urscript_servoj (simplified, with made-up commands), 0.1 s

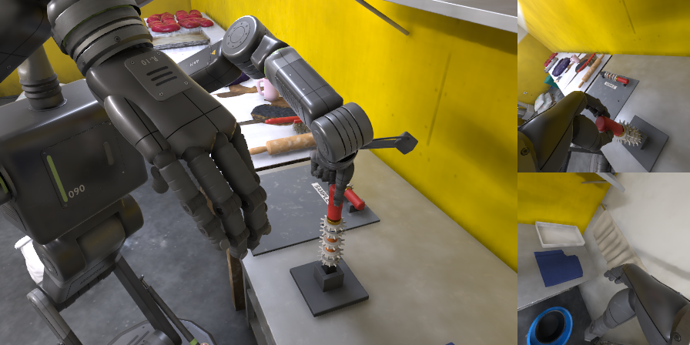R joints 124 22 -79 63 -97 97 -140, 551 -133 524, 0 0 -100, 100 0 0, 96, tips 15 -12 123, 21 106 124, 4 106 125, -13 107 122, -28 104 102. L joints 123 14 -135 63 116 -109 148, 522 248 279, 0 1 -100, 48 -88 -1, 21, tips 15 -29 124, 24 -64 126, 6 -65 125, -10 -40 59, -21 -40 54. Torso joints 340. Base. Camera 750 -316 731, -50 67 -55, 82 58 -4
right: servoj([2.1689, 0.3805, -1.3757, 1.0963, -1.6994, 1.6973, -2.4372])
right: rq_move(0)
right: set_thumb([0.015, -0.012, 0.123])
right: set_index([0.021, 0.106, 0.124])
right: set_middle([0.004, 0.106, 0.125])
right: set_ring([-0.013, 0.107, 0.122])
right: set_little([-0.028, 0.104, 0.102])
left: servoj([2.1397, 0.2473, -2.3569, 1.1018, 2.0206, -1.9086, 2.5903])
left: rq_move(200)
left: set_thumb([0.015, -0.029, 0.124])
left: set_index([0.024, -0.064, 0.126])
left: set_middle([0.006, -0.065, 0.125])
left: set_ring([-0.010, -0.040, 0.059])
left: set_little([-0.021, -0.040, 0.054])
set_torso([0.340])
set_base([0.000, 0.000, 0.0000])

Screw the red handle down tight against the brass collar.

right: servoj([2.1686, 0.3796, -1.3760, 1.0951, -1.6997, 1.6969, -2.4376])
left: servoj([2.2294, 0.3504, -2.3162, 1.3965, 1.7935, -1.7199, 2.3102])
left: rq_move(239)
left: set_thumb([0.016, -0.043, 0.121])
left: set_index([0.023, -0.058, 0.124])
left: set_middle([0.006, -0.059, 0.123])
left: set_ring([-0.010, -0.041, 0.058])
left: set_little([-0.021, -0.041, 0.052])
set_base([0.000, 0.000, 0.0002])
